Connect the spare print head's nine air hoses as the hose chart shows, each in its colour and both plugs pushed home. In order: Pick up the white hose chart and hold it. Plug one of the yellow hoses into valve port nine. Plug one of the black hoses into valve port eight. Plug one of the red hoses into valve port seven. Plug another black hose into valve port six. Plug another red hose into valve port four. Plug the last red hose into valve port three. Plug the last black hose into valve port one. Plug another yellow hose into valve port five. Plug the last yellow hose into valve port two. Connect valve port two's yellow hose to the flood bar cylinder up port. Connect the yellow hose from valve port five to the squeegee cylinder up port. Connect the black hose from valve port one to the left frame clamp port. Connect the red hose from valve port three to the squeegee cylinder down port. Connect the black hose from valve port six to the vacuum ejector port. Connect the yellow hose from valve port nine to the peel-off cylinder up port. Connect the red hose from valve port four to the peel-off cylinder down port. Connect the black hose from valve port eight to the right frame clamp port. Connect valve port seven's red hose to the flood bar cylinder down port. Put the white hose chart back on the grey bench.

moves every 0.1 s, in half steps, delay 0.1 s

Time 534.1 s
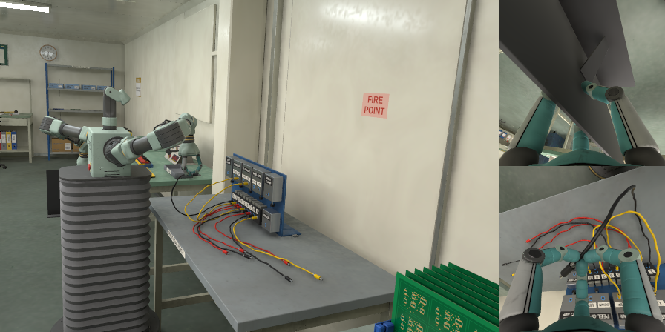C510 R439598707511599496534500594005t500488633i510507632m493504633e428546639 L245650888488597522544525414000t500507647i505494646m496494645e229563815

R494546559500474500500
R492560578502466501500
R490568592502460501500
R488570601502456501500t500506497i495496496m507496495
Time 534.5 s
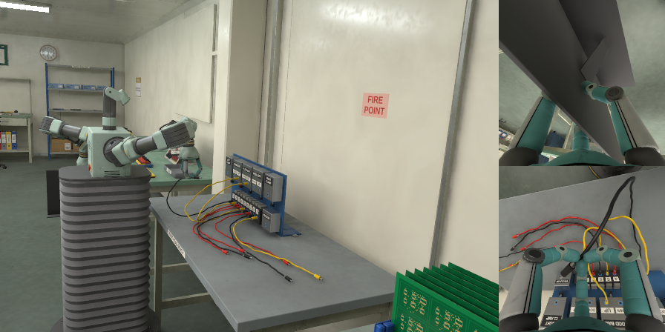C510 R438604716511599497522501598005t500488633i509506632m493504633e435546648 L245650888488597522544525414000t500507647i505494646m496494645e229563815

R481560606502456501500t500507496i494496495m508495494
R475548610502456501500t500508495i493495494m509495493
R466528612502456501500t500508495i492494494m510494492
R459508616502456501500t500509494i491494493m511493491
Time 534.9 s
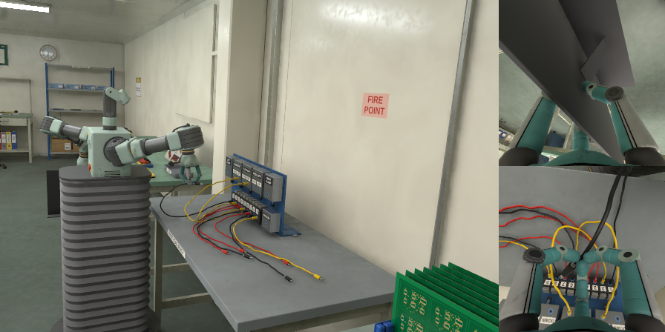C510 R436615734511599499496501600005t500488633i509506632m493505633e446550667 L245650888488597522544525414000t500507647i505494646m496494645e229563815

R451486614502458501500
R448468612502460501500t500507496i495496496m509494494e509480628
R450458611502464501500t500505497i498497498m506496496
R461454612502468501500
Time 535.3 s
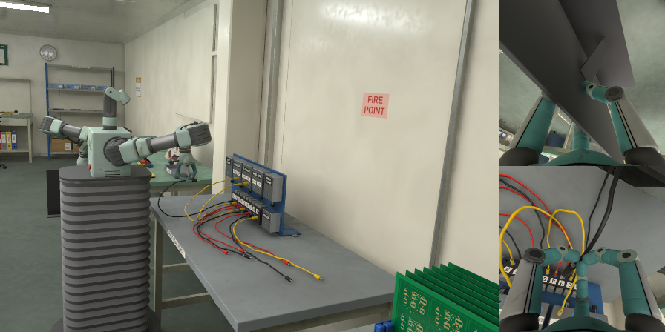C510 R428615755510599502471501596003t500488633i507506631m493504633e450548689 L245650888488597522544525414000t500507647i505494646m496494645e229563815

R479458616502472501500
R500464619502476501500
R527476618503482499500
R549486613503488499500m507496495e489524590
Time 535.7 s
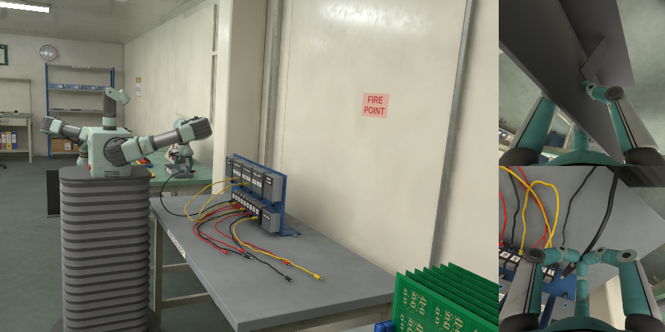C510 R424608778509599504453501588004t500488633i507506631m493505633e447545713 L245650888488597522544525414000t500507647i505494646m496494645e229562815

R567494606t500507496i497496497m508495494e490534583
R577500600t500508495i496495496m509494493e489540581
R583508592i495495495m510494492
R581514582t500509494i494494494m511493491
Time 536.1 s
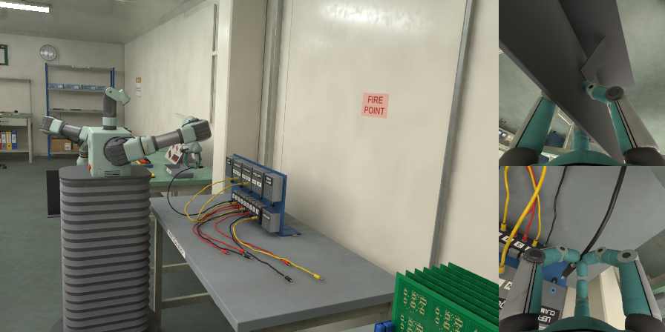C510 R434607796509599505450500586004t500488633i507506631m493505633e446549724 L245650888488597522544525414000t500507647i505494646m496494645e229562815

R575520566t500510493i493494493m512492490
R568524549
R563530536
R560536528
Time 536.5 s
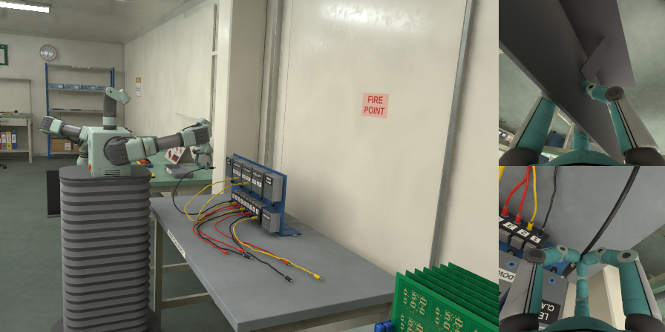C510 R446610809509600505450500586003t500489633i507506631m493504633e443556735 L245650888488597522544525414000t500507647i505494646m496494645e229562815

R553536523
R545532517t500508495i495494496m511494492
R529520509t500509494i494494495m512493491
hold
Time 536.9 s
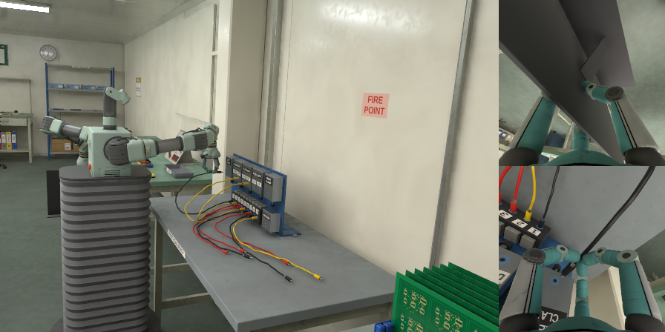C510 R456616814509599505450500586003t500489633i506506630m493504633e442563741 L245650888488597522544525414000t500507647i505494646m496494645e229562815

hold
hold
hold
R500498496
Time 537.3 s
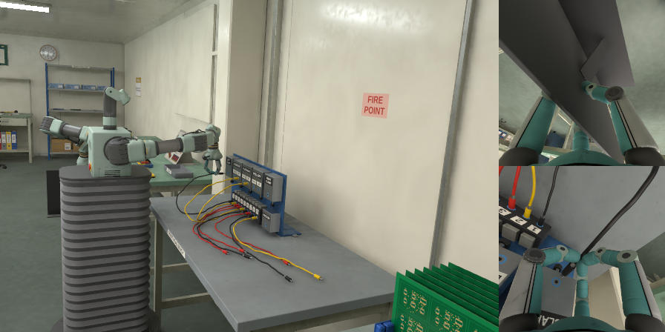C510 R458618815509599505450500586003t500489633i506506630m493504633e441564741 L245650888488597522544525414000t500507647i505494646m496494645e229562815

hold
hold
hold
hold
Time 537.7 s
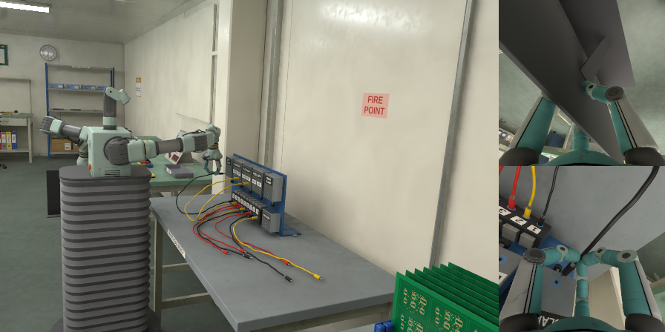C510 R458618815509599505450500587003t500489633i506506630m493504633e441564741 L245650888488597522544525414000t500507647i505494646m496494645e229562815

R504494497
R510492498501498498500
R513490500
R515492500502498496500
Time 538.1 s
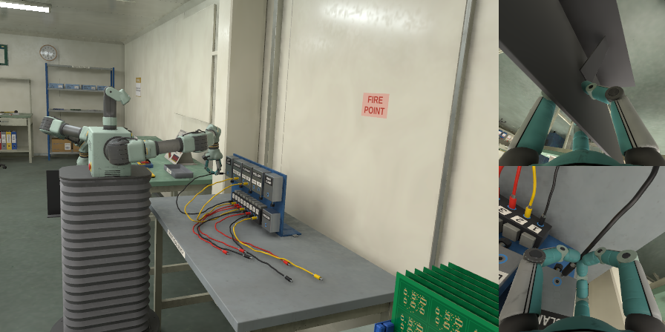C510 R459618815510599506450500586003t500489633i506506630m493504633e441564742 L245650888488597522544525414000t500507647i505494646m496494645e229562815

R513494500
R511498501
R508500502
R508500502
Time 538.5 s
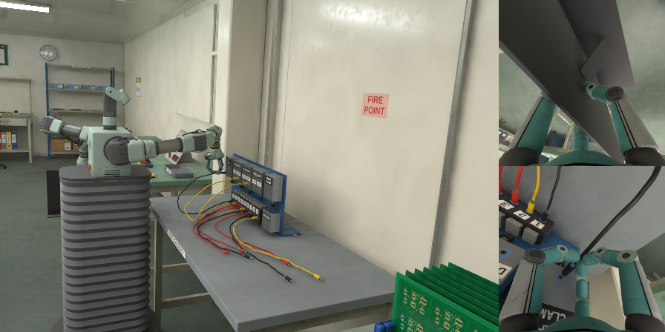C510 R461617816511599506449500586003t500489633i506506630m493504633e441564742 L245650888488597522544525414000t500507647i505494646m496494645e229562815

R508500502
R508500502
R508498502
R509496500t500508495i495495496m510494492
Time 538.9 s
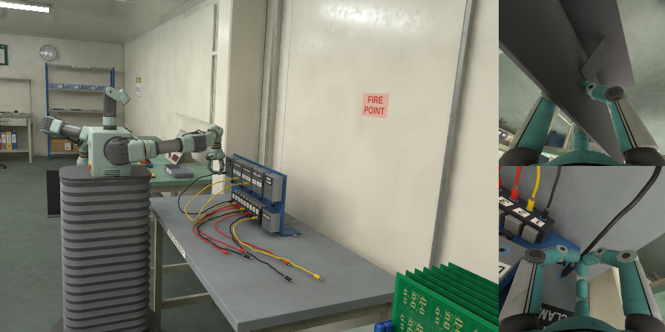C510 R463618817511599506449500586003t500489633i506506630m493504633e440565744 L245650888488597522544525414000t500507647i505494646m496494645e229562815

R511496501t500509494i494494495m511493491
R512496499t500510493i493493494m512493490
hold
hold
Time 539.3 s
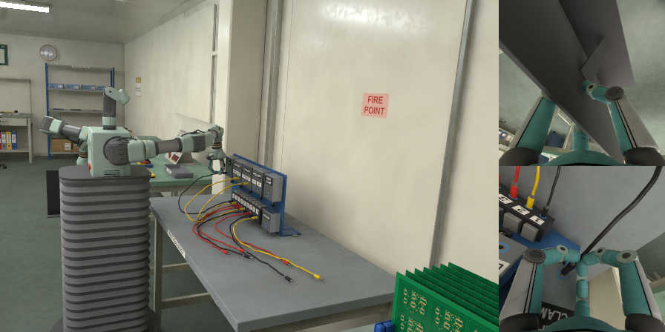C510 R463617817511599506449500586003t500489633i506506631m493504633e439565745 L245650888488597522544525414000t500507647i505494646m496494645e229562815

R506498496
hold
hold
R506496496505500489500t500511492i491492492m514491488
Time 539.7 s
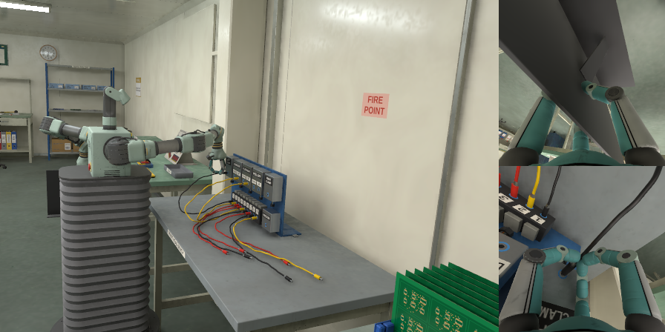C510 R464617817511599506449500586003t500489633i506506631m493505633e439565746 L245650888488597522544525414000t500507647i505494646m496494645e229562815

R507498494510500478500t500517487i485488485m521487480
R507498494514500469500t500519485i482487482m523486476
R508496493515500467500i482487481m523486475
R510496493516500466500t500519485
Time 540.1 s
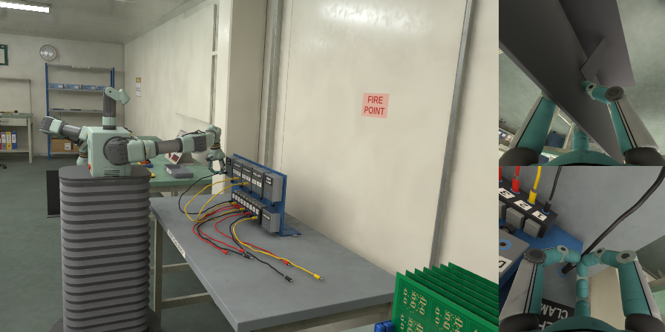C510 R464617818520597511449501586001t500490633i505506630m494504633e441565741 L245650888488597522544525414000t500507647i505494646m496494645e229562815

R510496493517502468500
R512496497513500477500
R517496497m523486476
R518496500503500495500
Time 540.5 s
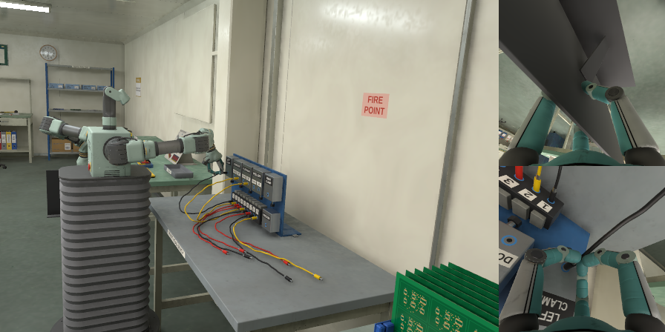C510 R465617818537591519449503586001t500490633i504507630m494504633e445565736 L245650888488597522544525414000t500507647i505494646m496494645e229562815

R522496499
R524496500i483486481
R527496499
hold
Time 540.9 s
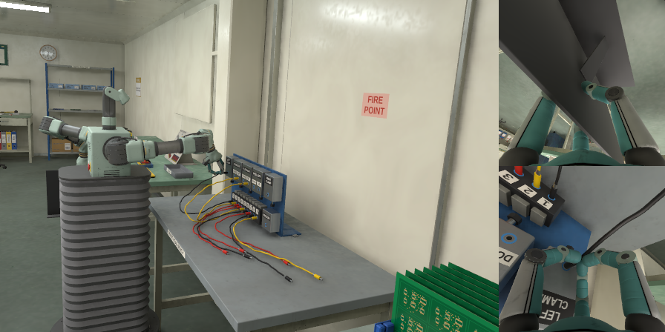C510 R466617818539590520449503586001t500490633i505507630m494504633e445565736 L244650888488597522544525414000t500507647i505494646m496494645e229562815

hold
hold
hold
hold
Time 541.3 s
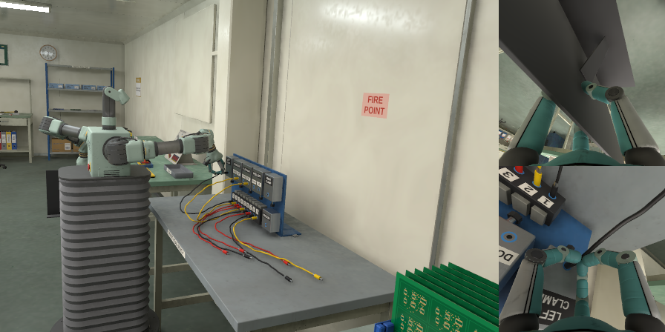C510 R466617818538590520449503586001t500490633i505507630m494504633e445566736 L244650888488597522544525414000t500507647i505494646m496494645e229562815

R511498496t500516487i485488484m521487479
R504498497t500506493i495494492m509494489
R504498497t500494499i507501500m495502498
Rt500490500i512504502m489506500
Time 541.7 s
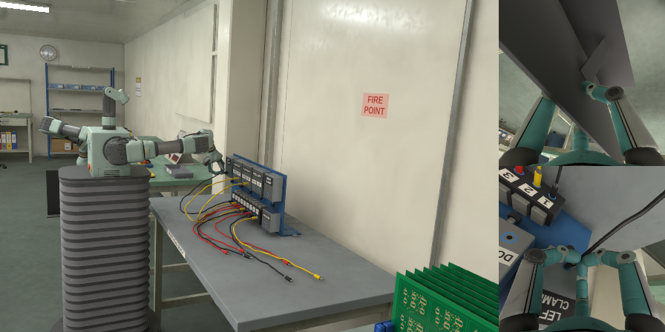C510 R466617818539590520449503586002t500489632i505507630m493504632e445566736 L245650888488597522544525414000t500507647i505494646m496494645e229562815

Rt500490501i514504504m488507501
Ri513504504m491505502
Rt500498500i507501502m497501500
Rt500501500i501500500
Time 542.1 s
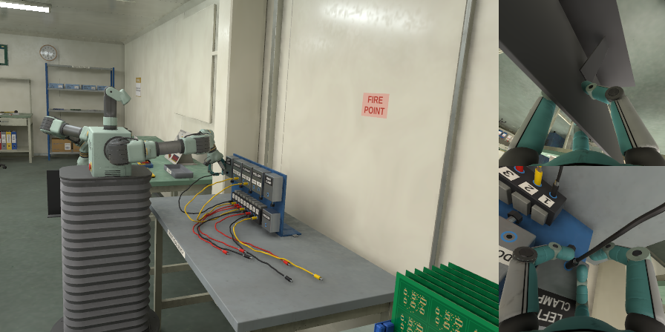C510 R467618819539590520449503586027t500479632i520511633m482511632e445565736 L245650888488597522544525414000t500507647i505494646m496494645e229562815

Ri498499500m501499500
hold
hold
Ri499500500
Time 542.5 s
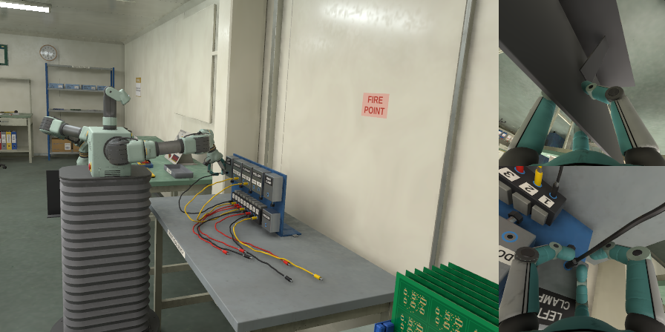C510 R467617818539590520449503586024t500480632i518510633m483510632e445565736 L245650888488597522544525414000t500507647i505494646m496494645e229562815

R497496496
hold
hold
hold
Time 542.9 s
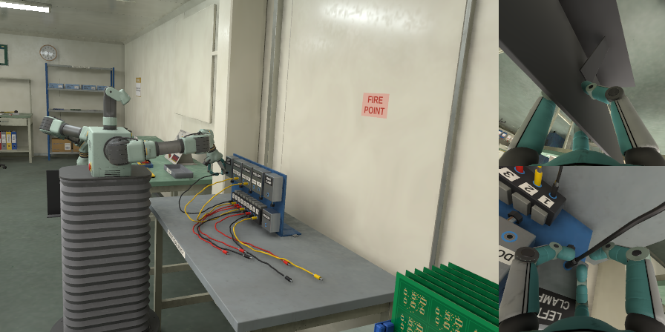C510 R467617818539590520449503586024t500480632i518510633m483510632e445565736 L245650888488597522544525414000t500507647i505494646m496494645e229562815

hold
R493480492
R482462487t500495500i503502500m496502500
R467444480498500504500i504502500m495503500
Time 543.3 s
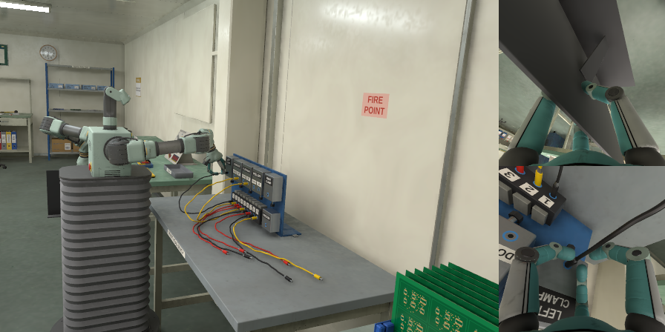C510 R466616818539590520449503586024t500480632i518510633m483510632e445565736 L245650888488597522544525414000t500507647i505494646m496494645e229562815

R453436474498502510500
R436430462495502515500
R427428448493504521500
R437436422493510521500
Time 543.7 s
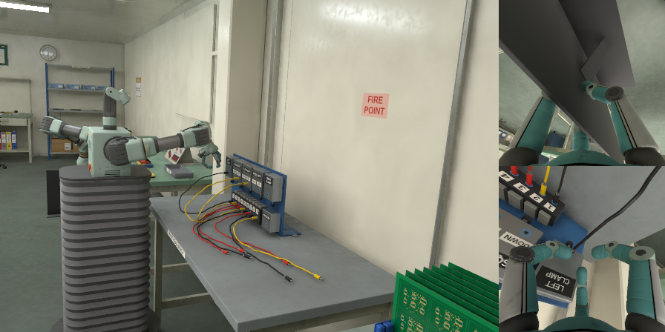C510 R457605814534592518450502586033t500475632i521512633m478512632e444556733 L245650888488597522544525414000t500507647i505494646m496494645e228562815

R460450397493518519500
R489470378496526514500
R511484368498530510500
R523494365498534508500
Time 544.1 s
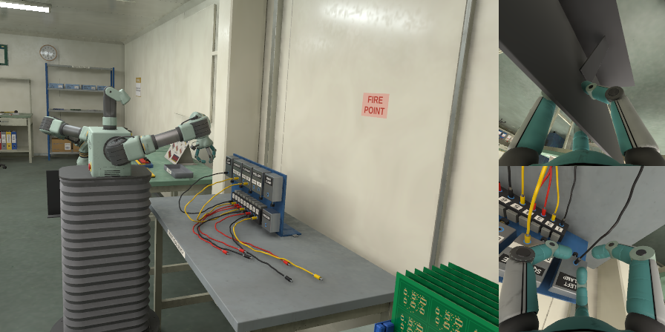C510 R451598794527596511461500592034t500475632i522512633m478513632e446544717 L245650888488597522544525414000t500507647i505494646m496494645e229562815

R527498367497534505500
R529498368497534505500
R528498369497532505500
R528498369497532505500
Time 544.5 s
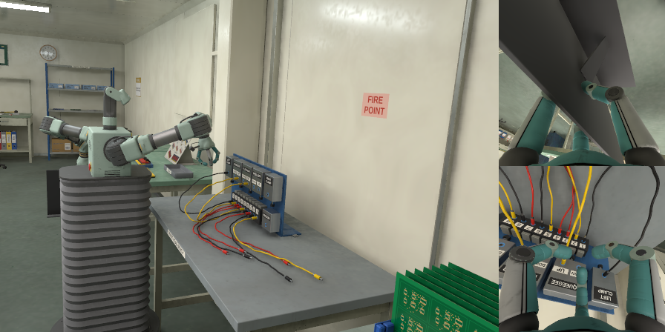C510 R456597775526596506478500598034t500475632i522512633m478513632e447541703 L245650888488597522544525414000t500507647i505494646m496494645e229562815

R529498368497532505500
R529498368500534504500e488504393
R529498368500534504500e484510391
R527500367500534504500
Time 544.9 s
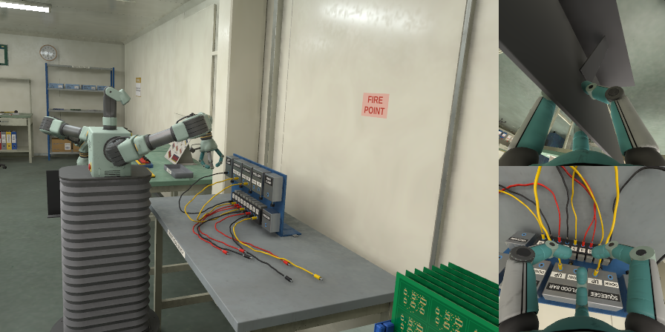C510 R461598749523597501500499600034t500475632i522512633m478513632e446541678 L245650888488597522544525414000t500507647i505494646m496494645e229563815

R527498367500532504500
R529498368500532504500
R528498369500532504500
R528500369500534504500
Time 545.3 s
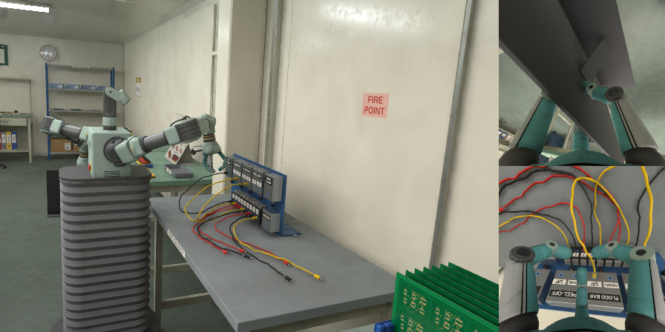C510 R465598730521598497517499599034t500475632i522512633m478513632e442543664 L245650888488597522544525414000t500507647i505494646m496494645e229562815

R528504369500534504500
R528512369500532504500
R528520369500532504500
R527528371500532504500
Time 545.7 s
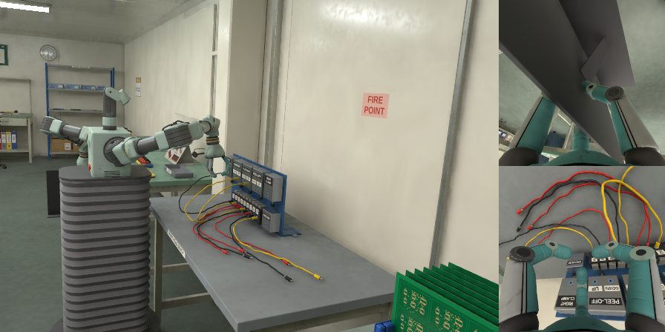C510 R470599708517598494536499593034t500475632i522512633m478513632e435547648 L245650888488597522544525414000t500507647i505494646m496494645e229563815

R528538374501532503500
R526546378501530503500
R525556379501530503500
R525564384501528503500
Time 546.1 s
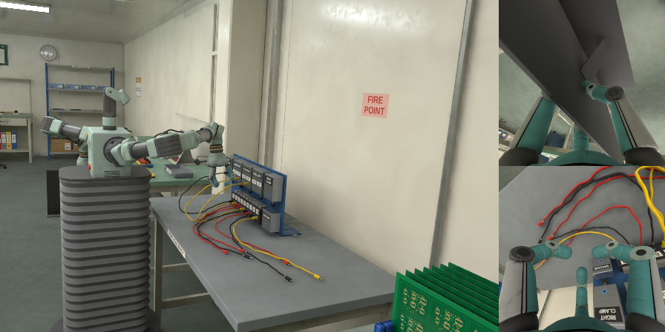C510 R475606687514599492553500585034t500475632i522512633m478513632e428555635 L245650888488597522544525414000t500507647i505494646m496494645e229563815

R524568387501528503500
R523570389501526503500
R523572389502526501500
R524572392502526501500
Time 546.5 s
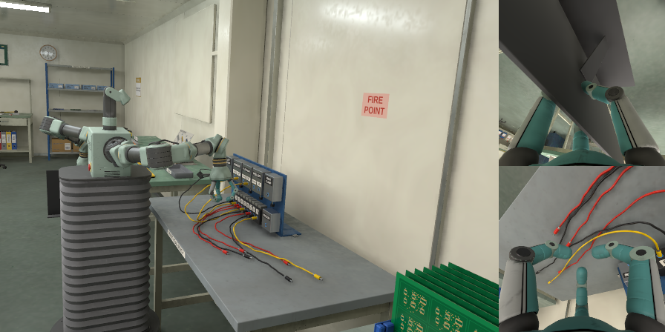C510 R479619665510599491567500574034t500475632i522512633m478513632e420566625 L245650888488597522544525414000t500507647i505494646m496494645e229563815

R521568397502526501500
R519558412502522501500
R514544432500516500500
R509526458500510500500
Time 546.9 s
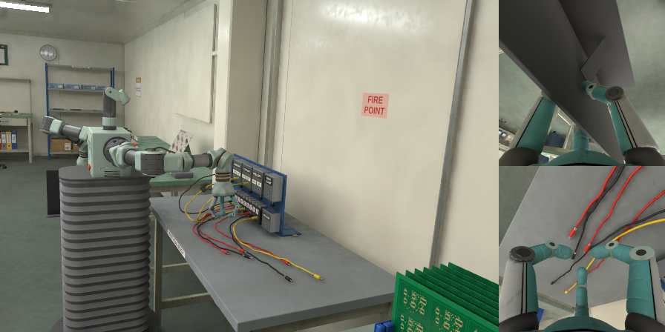C510 R482629651508599491576500565034t500475632i522512633m478513632e417570623 L245650888488597522544525414000t500507647i505494646m496494645e229563815

R503510479
hold
hold
hold
hold
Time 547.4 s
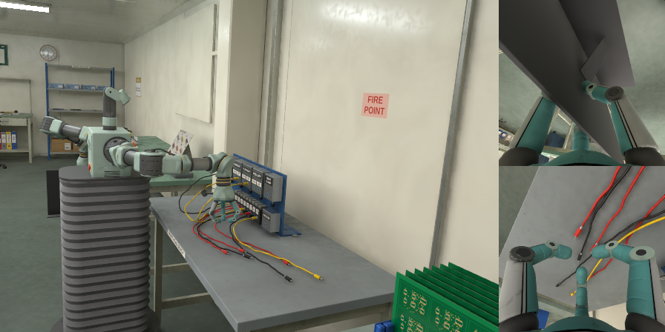C510 R483631648507599490578500563034t500475632i522512633m478513632e416571622 L245650888488597522544525414000t500507647i505494646m496494645e229563815

R501500498
R500502500
hold
hold
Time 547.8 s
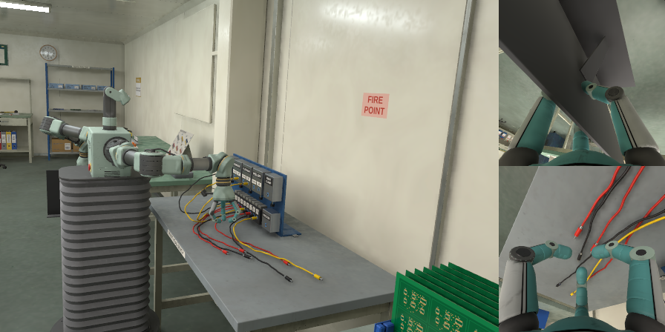C510 R483631648508599490578500563034t500475632i522512633m478513632e416571622 L245650888488597522544525414000t500507647i505494646m496494645e229563815

hold
R503510499506500496500
R506520501513500491500
R509536500522500486500
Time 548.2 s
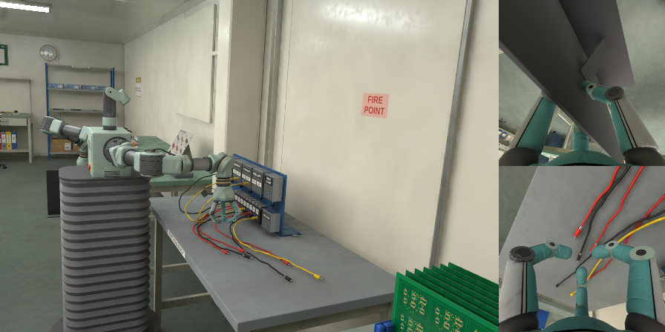C510 R483632648508599491578499563034t500475632i522512633m478513632e416571622 L245650888488597522544525414000t500507647i505494646m496494645e229563815

R511548501530500483500
R513558501534498478500
R515564500535498477500
R515572500532498478500
